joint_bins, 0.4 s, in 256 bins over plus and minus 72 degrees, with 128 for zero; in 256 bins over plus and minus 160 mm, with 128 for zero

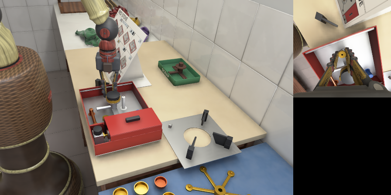R joints 12 9 42 104 0 25 83, 471 -92 56, -1 0 -100, 100 -9 -1, 24. Torso joints 250. Base. Camera 474 -925 632, 15 80 -58, 99 -15 5

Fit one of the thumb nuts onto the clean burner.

128 128 128 128 128 128 219 27 128 128 128 128
